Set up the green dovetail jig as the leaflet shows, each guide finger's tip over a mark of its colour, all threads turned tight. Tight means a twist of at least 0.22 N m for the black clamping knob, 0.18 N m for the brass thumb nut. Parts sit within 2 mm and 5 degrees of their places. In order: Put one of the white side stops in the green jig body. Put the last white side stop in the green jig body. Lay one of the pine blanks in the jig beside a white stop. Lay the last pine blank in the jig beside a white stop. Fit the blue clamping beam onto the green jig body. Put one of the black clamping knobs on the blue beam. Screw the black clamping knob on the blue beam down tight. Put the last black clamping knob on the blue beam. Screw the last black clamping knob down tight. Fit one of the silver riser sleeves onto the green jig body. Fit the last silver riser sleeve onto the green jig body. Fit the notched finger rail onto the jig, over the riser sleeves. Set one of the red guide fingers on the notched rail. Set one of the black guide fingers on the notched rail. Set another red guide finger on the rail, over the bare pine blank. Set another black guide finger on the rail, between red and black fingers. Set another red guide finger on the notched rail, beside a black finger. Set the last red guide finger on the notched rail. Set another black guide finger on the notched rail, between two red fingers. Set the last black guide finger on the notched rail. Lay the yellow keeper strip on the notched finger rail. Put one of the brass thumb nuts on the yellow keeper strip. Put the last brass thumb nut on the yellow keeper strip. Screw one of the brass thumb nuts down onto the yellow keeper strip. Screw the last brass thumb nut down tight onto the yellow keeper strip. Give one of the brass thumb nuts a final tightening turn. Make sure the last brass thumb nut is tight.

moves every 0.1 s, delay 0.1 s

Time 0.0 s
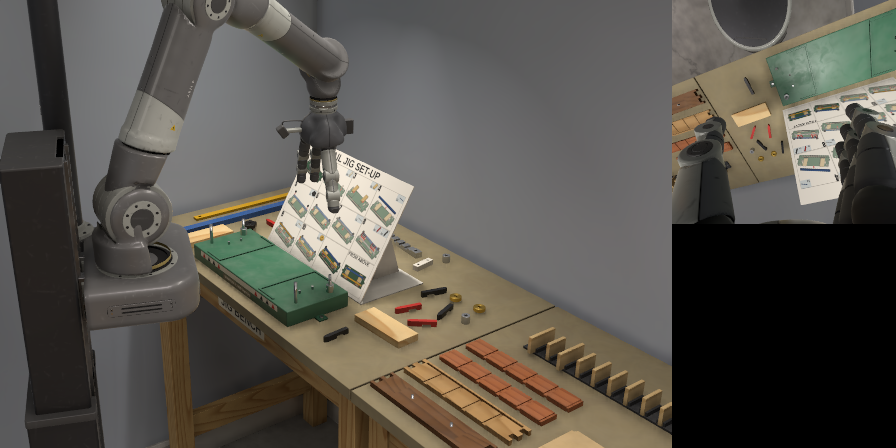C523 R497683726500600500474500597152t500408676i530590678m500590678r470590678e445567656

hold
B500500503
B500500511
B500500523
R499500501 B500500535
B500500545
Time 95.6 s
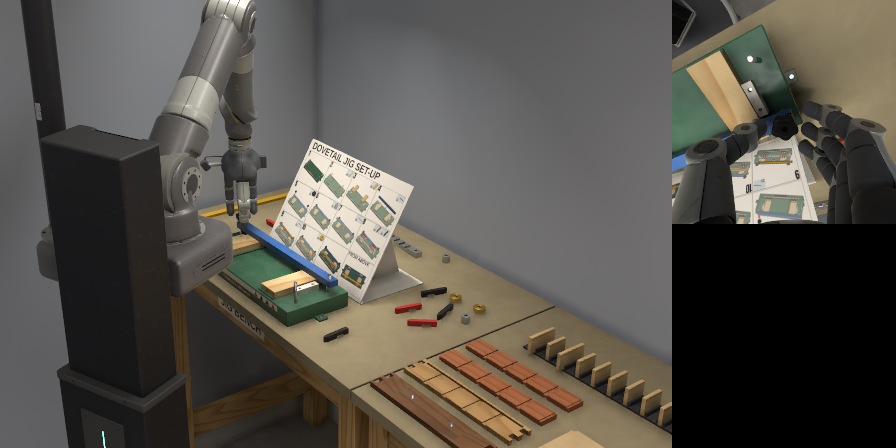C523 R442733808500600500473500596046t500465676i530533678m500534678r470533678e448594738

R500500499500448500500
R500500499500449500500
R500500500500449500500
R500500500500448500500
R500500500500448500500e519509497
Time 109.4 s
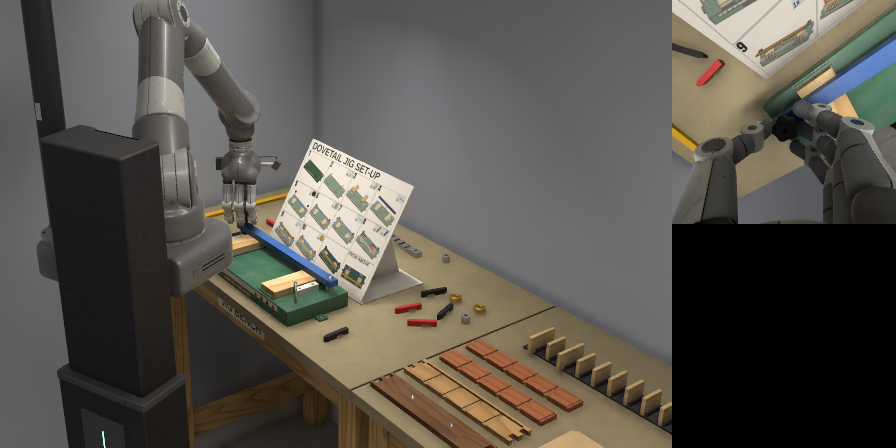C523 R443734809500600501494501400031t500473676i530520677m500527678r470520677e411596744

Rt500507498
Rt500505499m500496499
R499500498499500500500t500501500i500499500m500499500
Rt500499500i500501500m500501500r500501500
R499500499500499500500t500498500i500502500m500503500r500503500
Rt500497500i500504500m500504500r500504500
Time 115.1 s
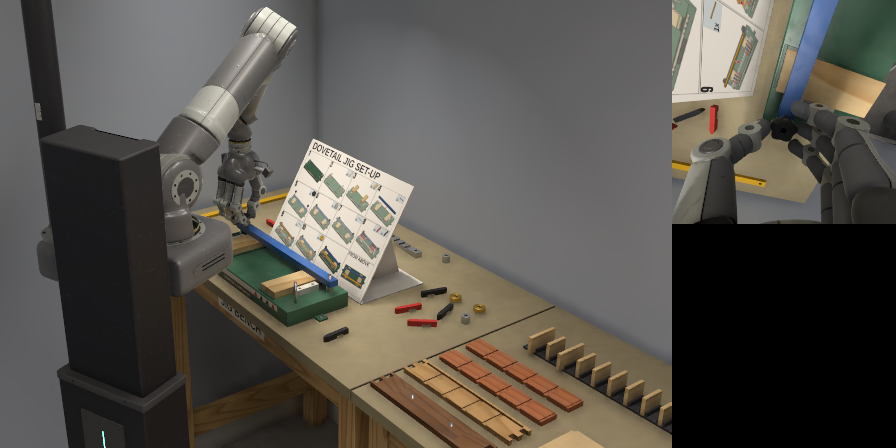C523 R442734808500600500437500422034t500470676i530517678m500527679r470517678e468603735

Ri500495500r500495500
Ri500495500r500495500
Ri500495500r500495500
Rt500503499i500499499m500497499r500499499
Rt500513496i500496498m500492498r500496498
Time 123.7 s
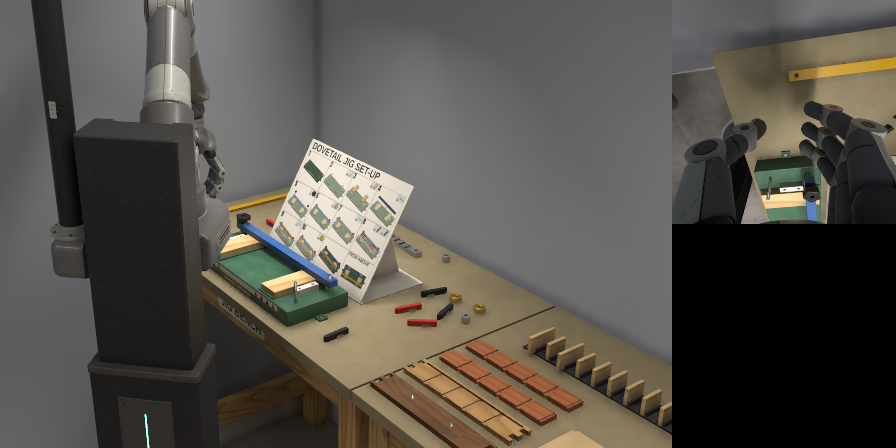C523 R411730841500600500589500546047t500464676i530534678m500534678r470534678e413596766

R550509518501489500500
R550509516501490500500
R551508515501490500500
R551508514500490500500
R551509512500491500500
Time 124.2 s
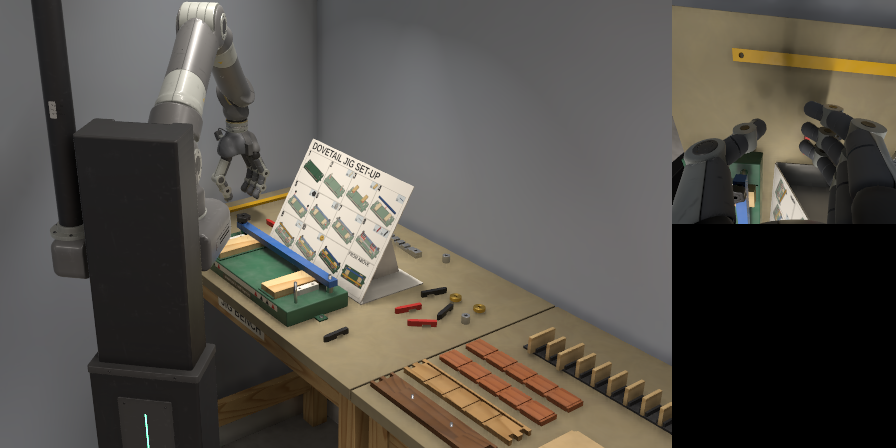C523 R439735851500600500577500564048t500464676i530534678m500534678r470534678e429606773

R551509510501493500500
R552508507
R552508505500499500500
R551509505500499500500
R548509504
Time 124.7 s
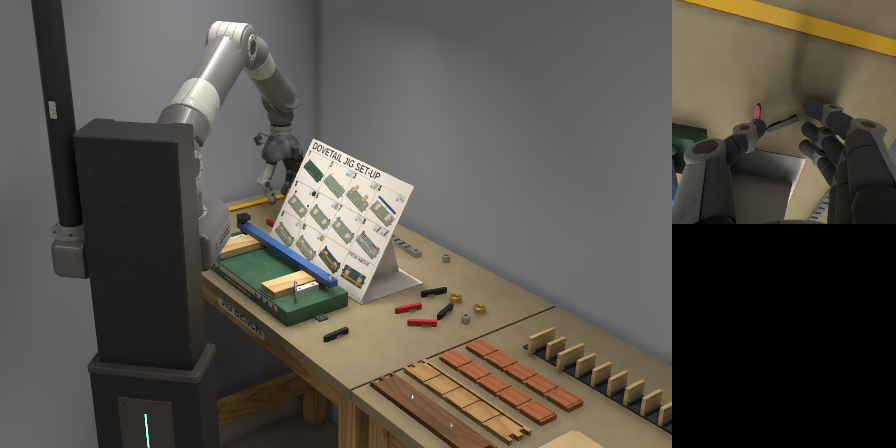C523 R467739856500600499570501572048t500464676i530534678m500534678r470534678e445618776

R542508503
R534508502501500499500
R523510502
R513510501
R505506500
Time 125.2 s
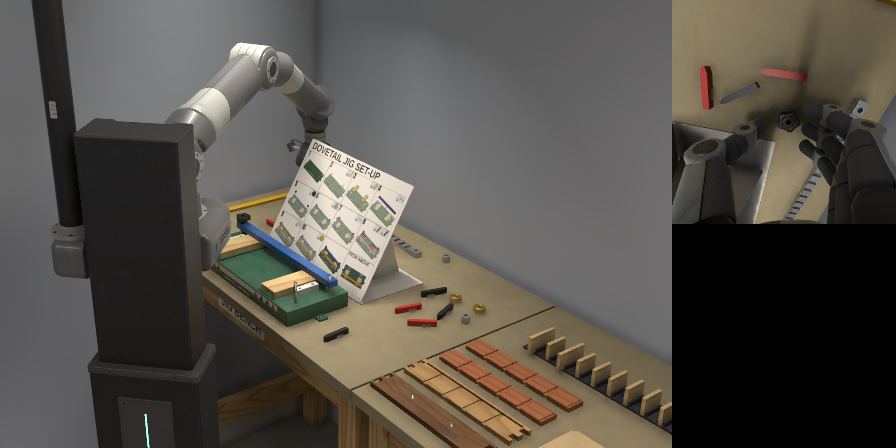C523 R489745858500600500569500572048t500464676i530535678m500534678r470534678e455630777

R501501500
hold
hold
R500502500500503500500
R500504500500505500500
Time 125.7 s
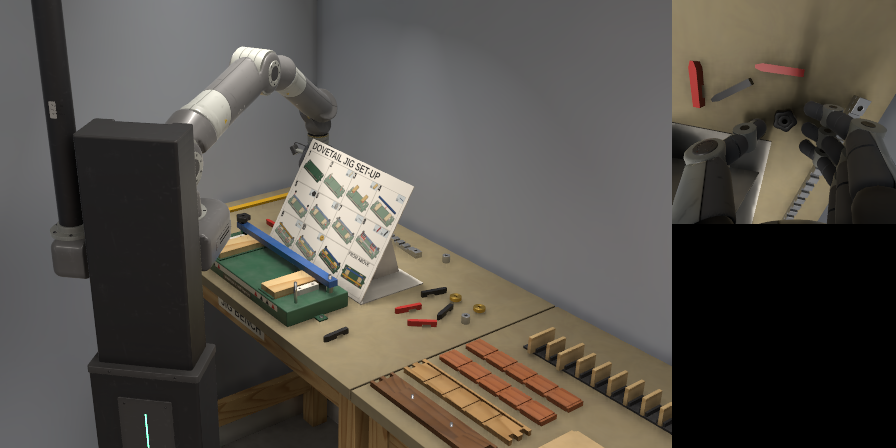C523 R490746858500600500569500572048t500464676i530534678m500534678r470534678e456631777

R500507501500506500500
R500509501500507500500
R500510500
R500508500
R500507500
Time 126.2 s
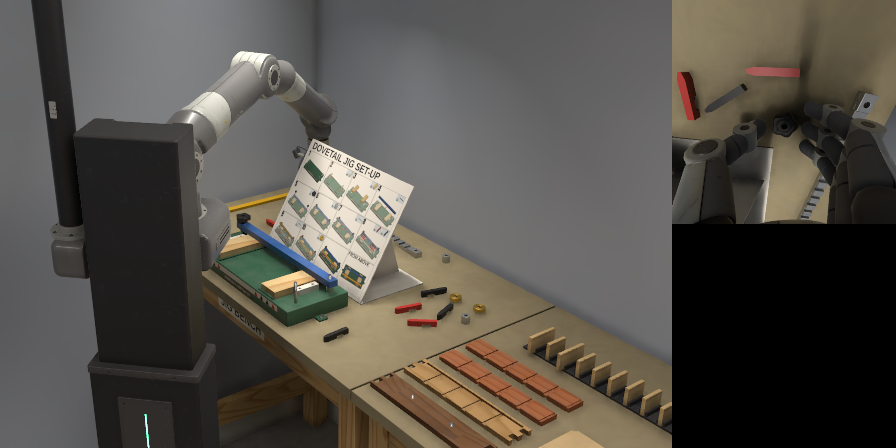C523 R490750858500600500576500565048t500464676i530534678m500534678r470534678e456634778

R500506500
hold
hold
hold
R500500500500501500500
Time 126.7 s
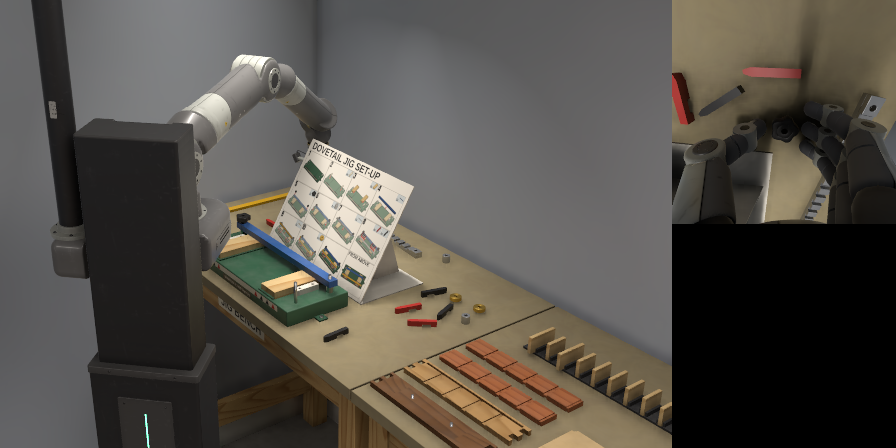C523 R490753858500600500576500565048t500464676i530534678m500534678r470534678e456636778

Rt500504500i500496500m500496500r500496500
Rt500507500i500493500m500493500r500493500
Rt500506498i500496499m500497499r500496499
Rt500502500i500497500m500498500r500497500
Rt500504500i500495500m500496500r500495500
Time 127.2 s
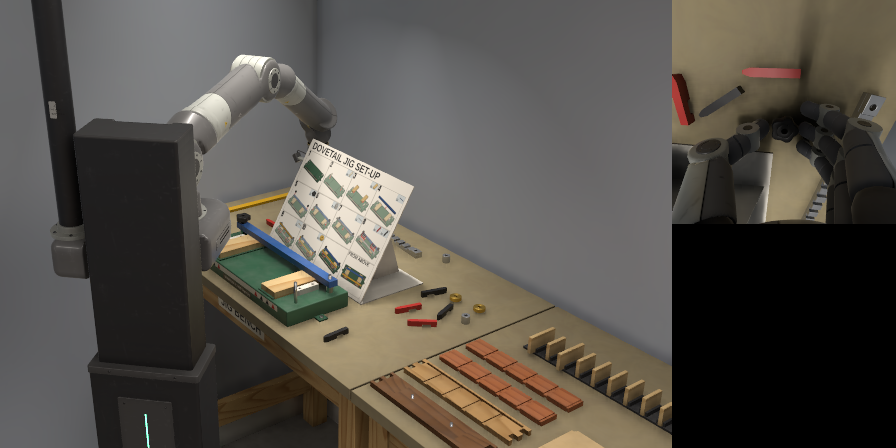C523 R490753858500600500577500564038t500469675i530529678m500530678r470529678e456636778

Rt500503501i500496500
Ri500495500m500496500r500496500
Rt500503500i500499500m500499500
Rt500512496i500495498m500494498r500495498
Rt500520492i500491497m500489497r500490497
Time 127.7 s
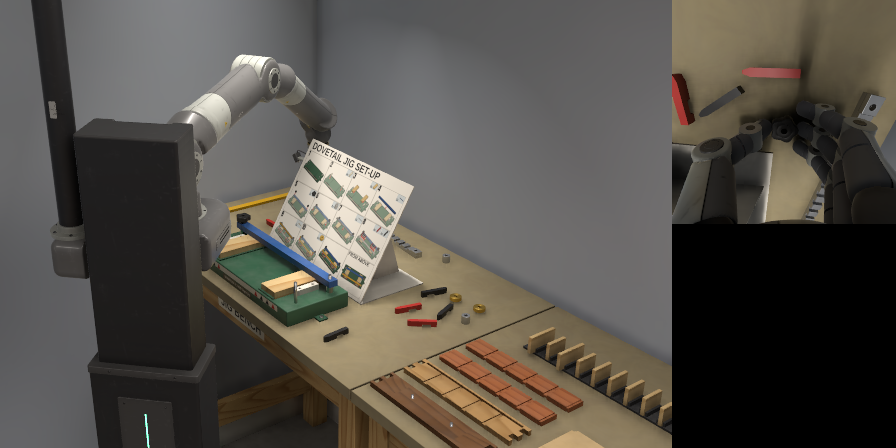C523 R490753858500600500577500564033t500471676i530524678m500527678r470524678e456636778

Rm500488496
R500497499t500515495i500493499m500484496r500494499
R500494499t500510497i500497500m500484496
R501491500t500506499i500500501m500485497r500500501
R500491500t500503500i500502501m500486497r500502501
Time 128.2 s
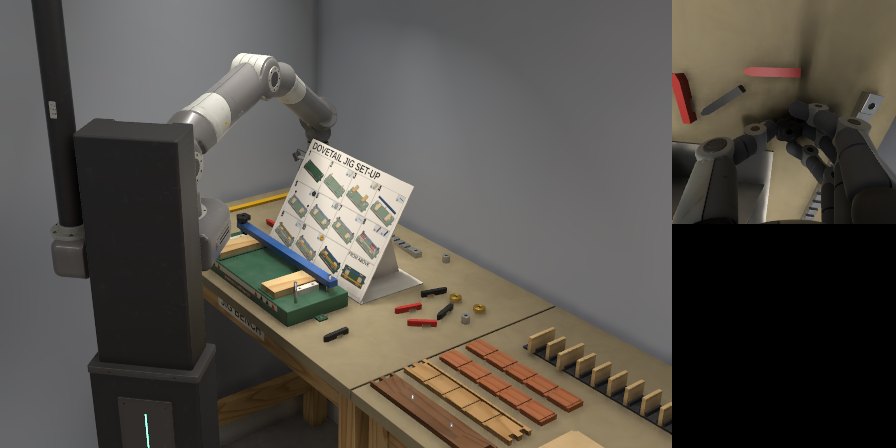C523 R490751858500600500577500564029t500479673i530515675m500532679r470515675e456635778

R500491500t500502500i500504501m500488497r500504501
R500492500t500501500i500504501m500490498r500504501
R500494500t500499500i500504501m500491498r500504501
R500497500i500504501m500492498r500504501
Rt500499500m500493498
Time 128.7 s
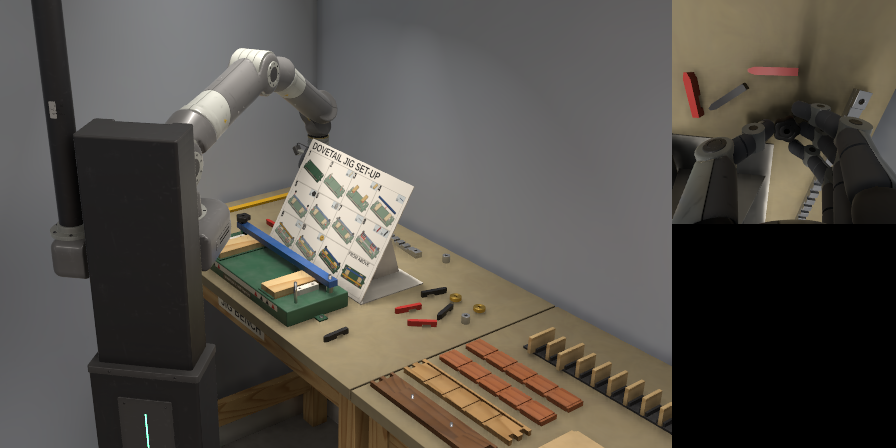C523 R490747858500600500577500564031t500475675i530519677m500529679r470519677e455632777

R500499500t500502500m500492498
Rt500505499i500499500m500492498r500499500
Rt500509498i500498500m500492498r500498500
R499498500500499500500
R492490501500494500500t500508498i500498500
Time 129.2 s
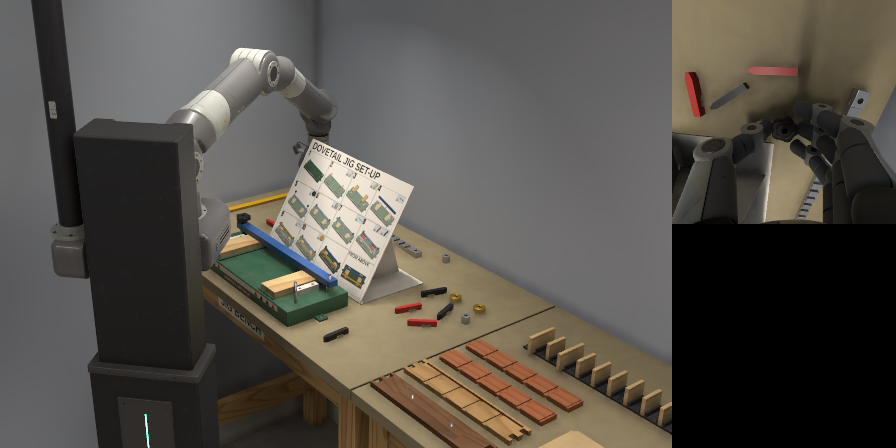C523 R490747858500600500577500564031t500473676i530520677m500527678r470520677e455632777

R484479501500488501500t500505499i500499500m500492498
R476469502501481501500t500502499i500501500m500493498r500501500
R470463502501476501500t500501499i500502500e493468490
R468460500501472500500m500494499r500502501e493466488
R469459495500470500500t500502500
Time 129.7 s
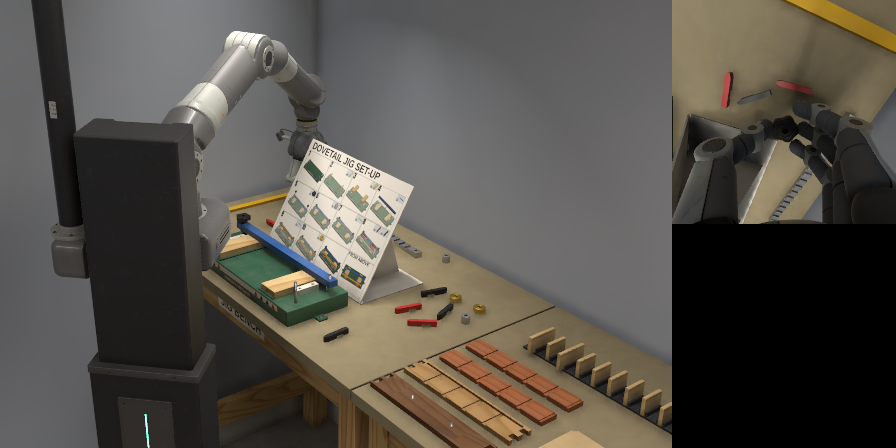C523 R480734859499600501556500583031t500473676i530520677m500528678r470520677e452620774

R472459487500467500500t500504499m500493498r500501500
R477460478499465500500t500506499i500499500r500499499
R486464468499465499500
R493468460499465500500t500505499
R498471455499465500500t500504499m500494499
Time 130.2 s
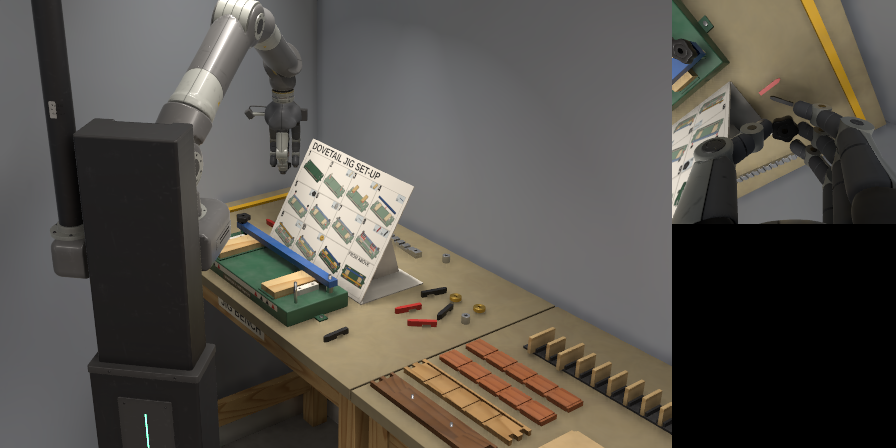C523 R466712850500600502495498600031t500473676i530520677m500527678r470520677e449598762

R502475453499467500500t500503499i500501500r500501500
R505481451499470500500
R508487450499473500500t500502499m500494498
R511496449499478500500
R515505449499483501500
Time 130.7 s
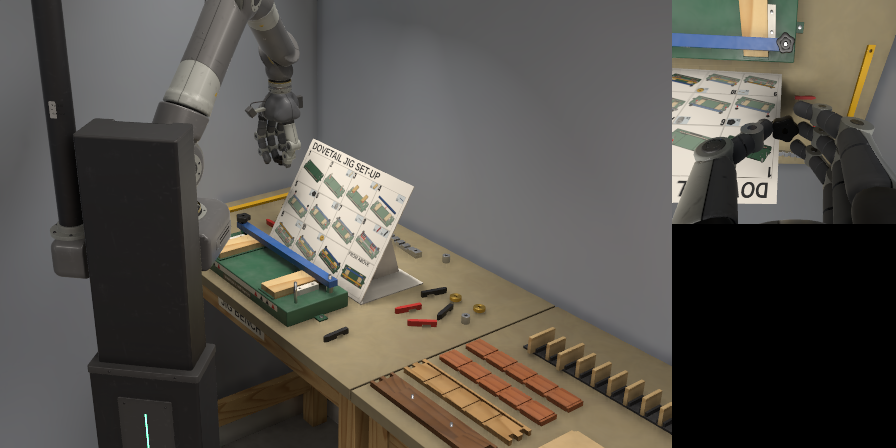C523 R467700823500600502438499578031t500473676i530521677m500528679r470521677e451579739

R517511450499487501500t500505498m500494498r500499500
R517514452499490500500t500507498i500499500m500493498r500498500
R517514452499490500500t500508498i500498500m500492498
R517514452499490500500
R517514452500490500500
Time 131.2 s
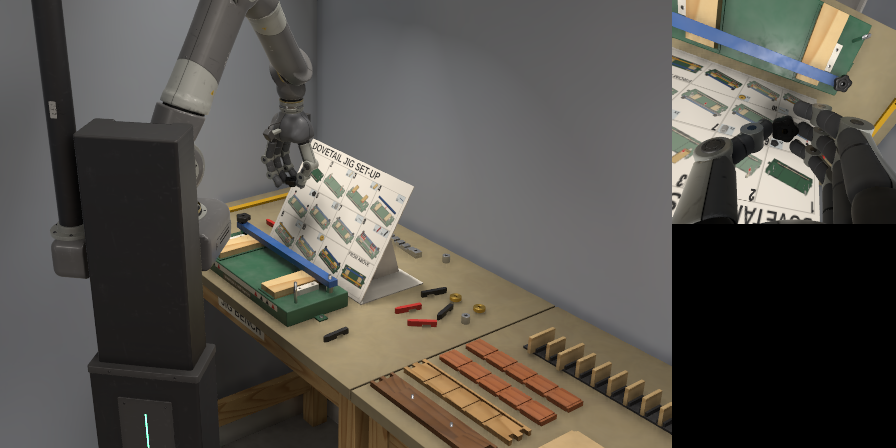C523 R476705796499600501419499559031t500473676i530520677m500527678r470520677e452572724

R517514452500490501500t500505499m500493498
R517513452499489500500t500504499i500501500r500501500
R517514452499489500500t500503499i500502500m500494498
R517514452500490500500t500502499r500502500
R517514452500490500500t500502500m500494499
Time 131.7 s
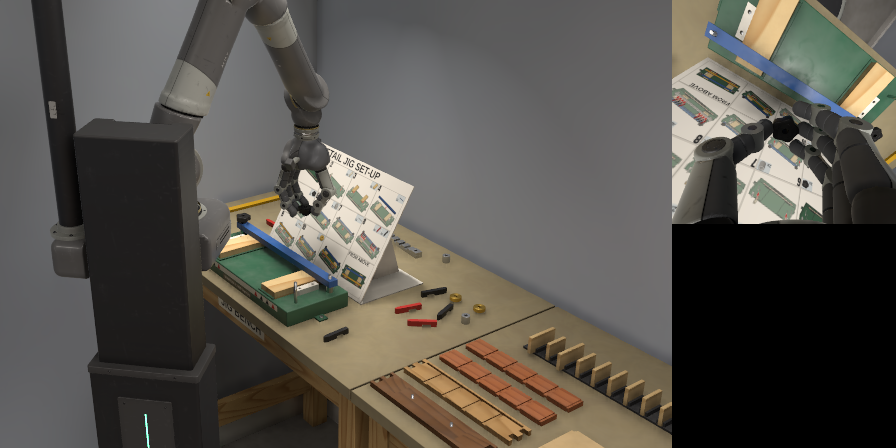C523 R486713769499600501409498541031t500474676i530520677m500528678r470520677e454569713

R517514451500490500500t500503499m500493498
R517514453500490500500t500506498i500499500m500492498r500499500
R516513455500490500500
R514513459500491500500
R512513467500493499500r500499500
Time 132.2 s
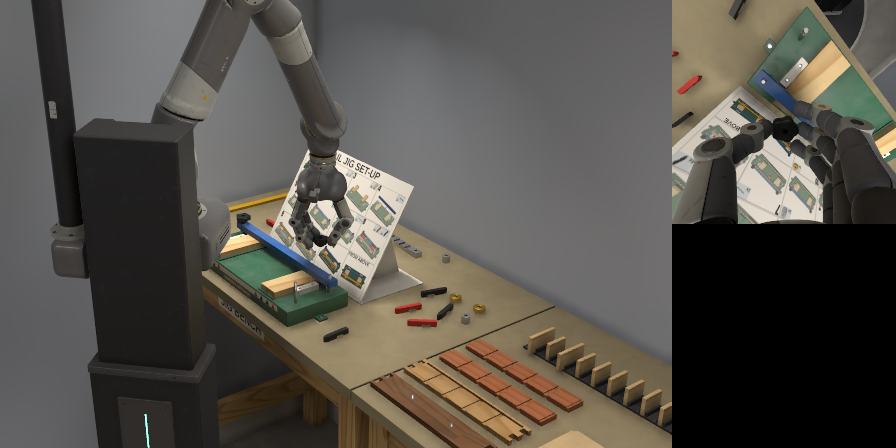C523 R496721742498600502402497522031t500473676i530520677m500527678r470520677e460569702

R509513474499494499500
R506511483499496500500
R503510491
R501510496
R500508500
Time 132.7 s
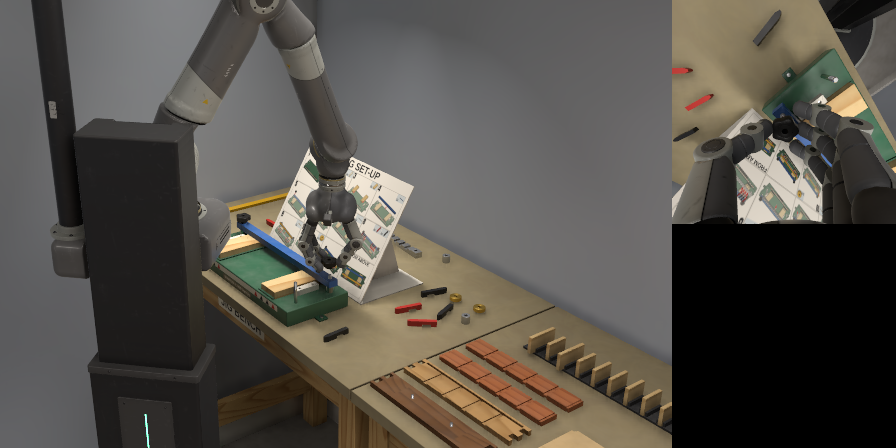C523 R500728730497600502401497512031t500473676i530520677m500527678r470519677e466572698

R500504500t500505499m500493498
R500501500
R500500500500499499500
Rr500501500
R500500500500500500500t500504499m500494499
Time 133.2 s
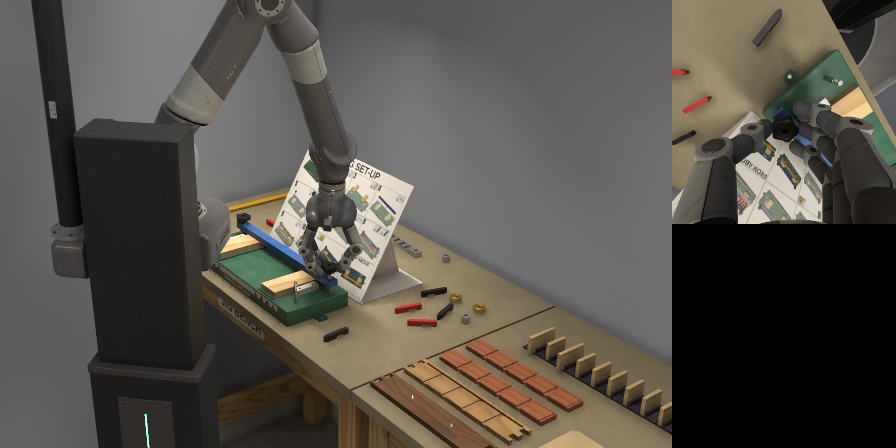C523 R500730729498600502401498512031t500473676i530520677m500527678r470519677e468573699

R500500500i500501500
R500501501
R501502501t500503499m500493498
R501503501499500500500
R500503500t500504499
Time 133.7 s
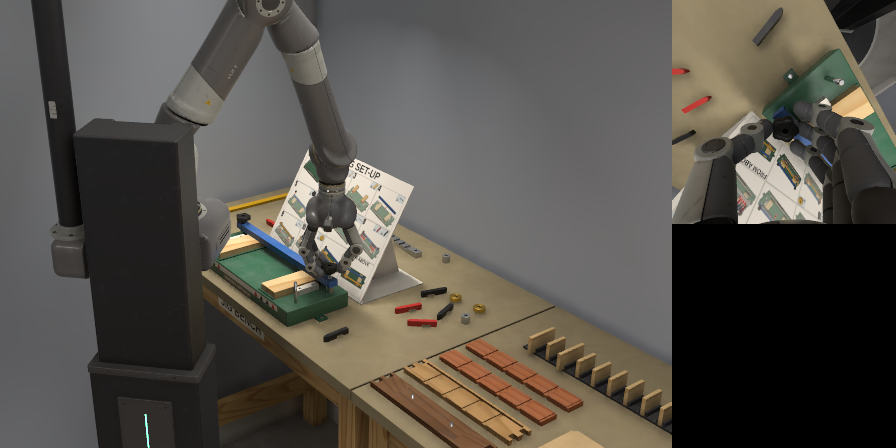C523 R501731730498600502401498512031t500473676i530521677m500528679r470520677e468573699

R500505500m500493498
R500506500t500505499i500499500m500492498
R500504500r500499500
hold
Rm500493498
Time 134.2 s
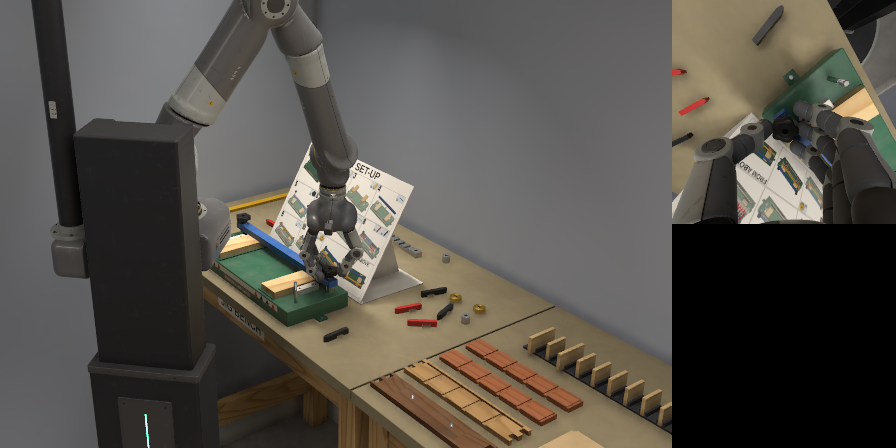C523 R501733730498600501401498512031t500473676i530520677m500527678r470520677e470575701

Rt500504499
R500501500500503500500i500501500m500494498r500501500
R499501500500522500500t500503499m500494499
R499501500500542500500
R499501500500551500500t500504499m500493498
R499501500500553500500t500505499i500499500m500492498r500499500
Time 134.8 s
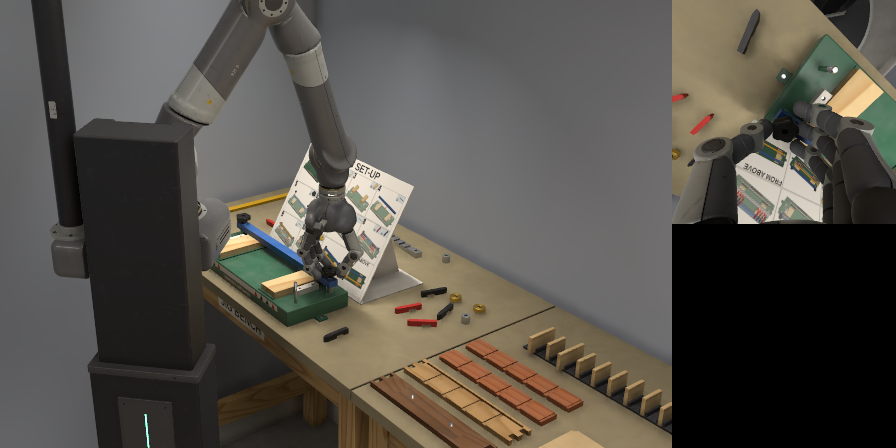C523 R501733730498600501410498544031t500473676i530521677m500527678r470520677e469574703

R499501500500553500500t500506498
R499501500500552500500
R499501500500552500500
R499501500500552500500
R499501501500552500500
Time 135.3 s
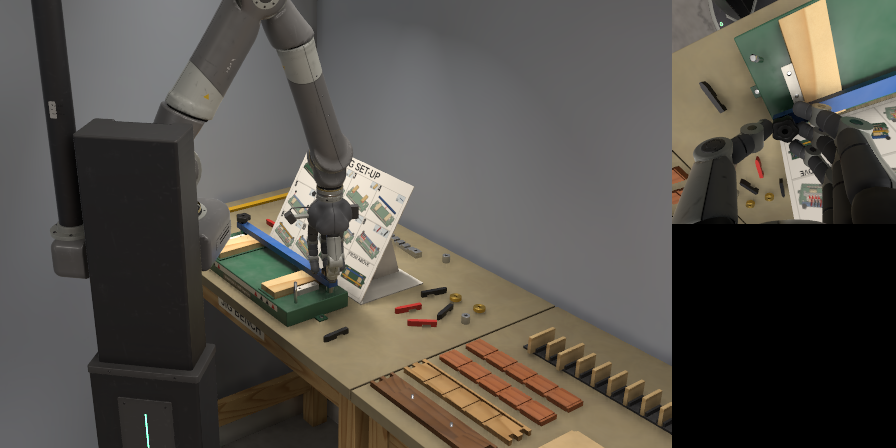C523 R500733730500600502489498599031t500473675i530520677m500527678r470519677e465573711

R499501501500553500500
R499501501500553500500
R499501501500552500500
R500501501500552500500
R500501501500553500500
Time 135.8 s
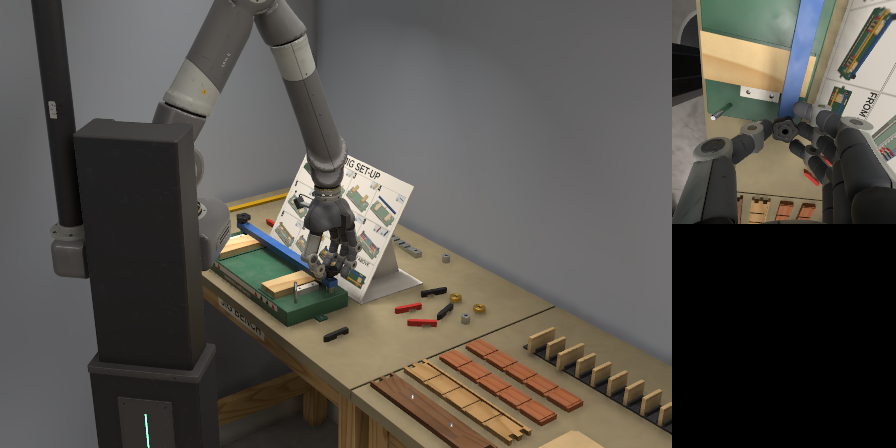C523 R500733730502600501577498563031t500474675i530520677m500527678r470519677e460574720

R500501501499553500500
R500501501499552500500
R500501501500552500500
R500501500500552500500
R501501500500553500500
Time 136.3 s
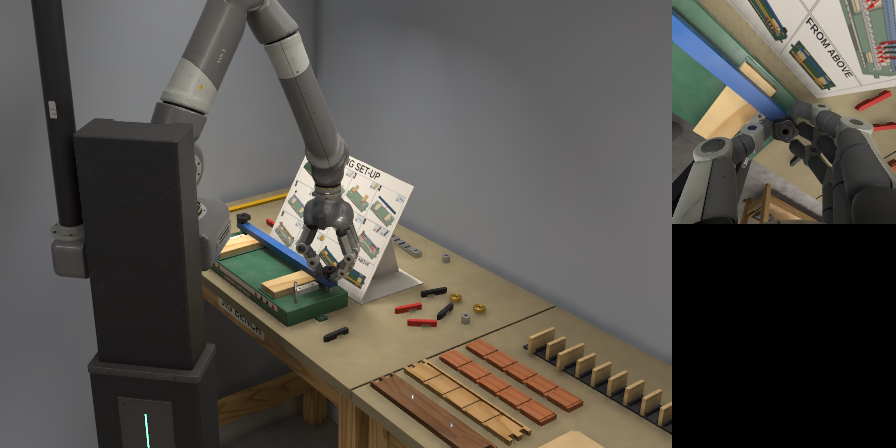C523 R500733730502600499595498469031t500474675i530520677m500527678r470519677e454576732

R501501500500553500500
R500501500500552500500
R501501500500552500500
R501501500500552500500
R500501500500553500500
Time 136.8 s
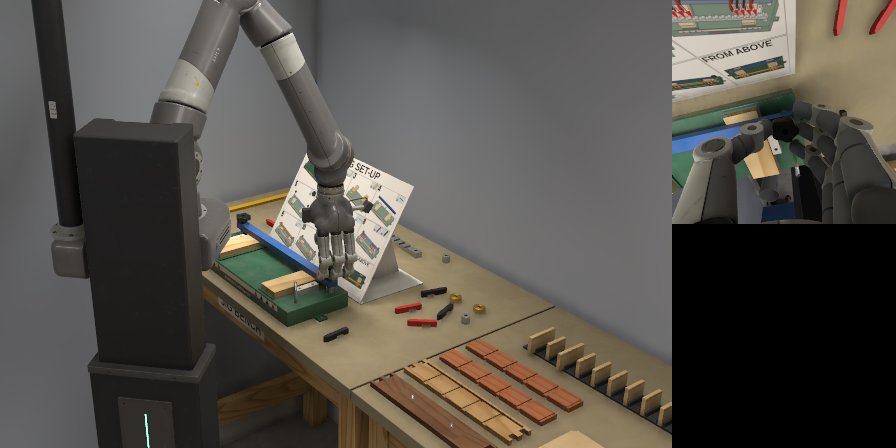C523 R500733730500600498524498403031t500473675i530520677m500527678r470519677e449581744

R500501499500553500500
R500501499500552500500
R500501499500552500500
R500501499500549500500
R500501500500531500500
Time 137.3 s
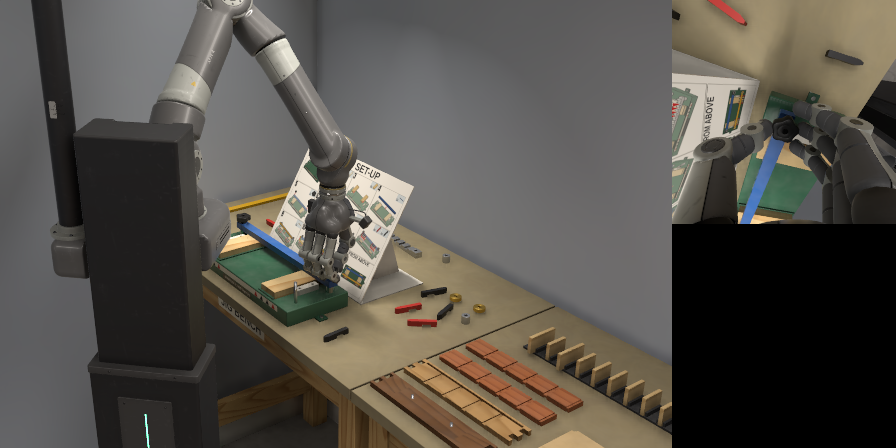C523 R501733730498600499432498427031t500473675i530520677m500527678r470519677e443590757

hold
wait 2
Rt500503499m500496499
Rt500499500m500499500
Rt500498500i500502500m500501500r500502500
Rt500497500i500503500m500503500r500503500
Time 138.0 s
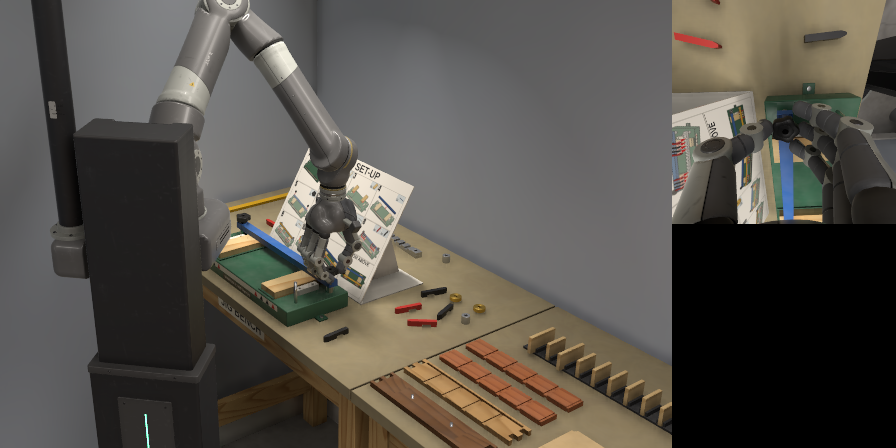C523 R501733730498600500415498448032t500473675i530520677m500528678r470519677e441593761

Rt500496500i500505500m500504500r500505500
Rt500493500i500511500m500507500r500511500
Rm500504500r500510501
Ri500508501m500501500r500508501
hold
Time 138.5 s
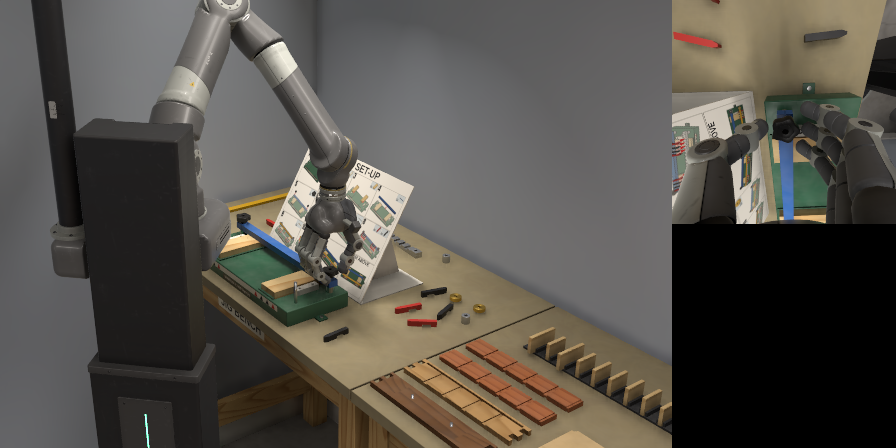C523 R501734730498600500415498448046t500466676i530531677m500535678r470530678e441593761

hold
R499498499500488500500
R499496499500467499500r500501500
R499496500501453499500
R499498500501449499500
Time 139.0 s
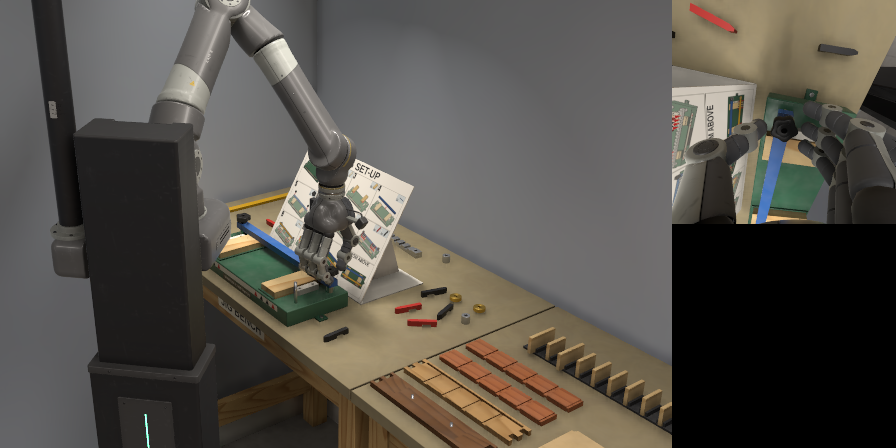C523 R500733730499600500437499423046t500465676i530533678m500534678r470533678e442590757

R499500500500448499500
R499500500500448500500
R500499500500448500500
R501499500500449500500
R500500500500448500500
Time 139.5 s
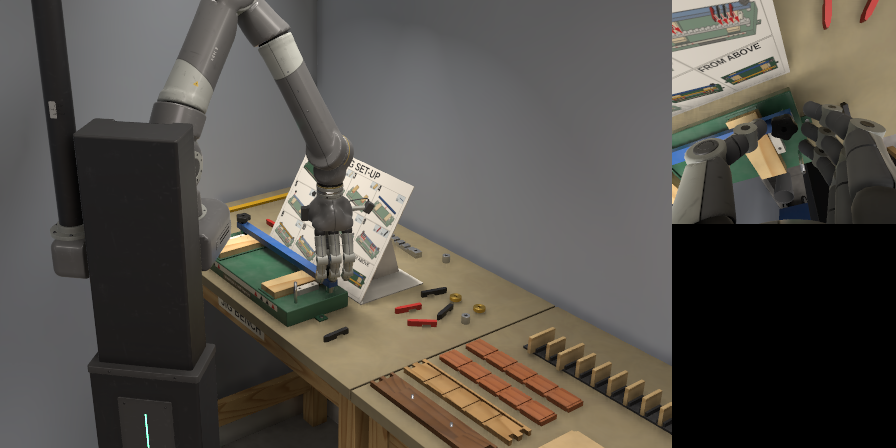C523 R500732730500600500532500405046t500465676i530533678m500534678r470533678e448580743

R500500501500448500500
R500500500500449501500
R500500500500449501500
R500500500500448500500
R500500500500449500500
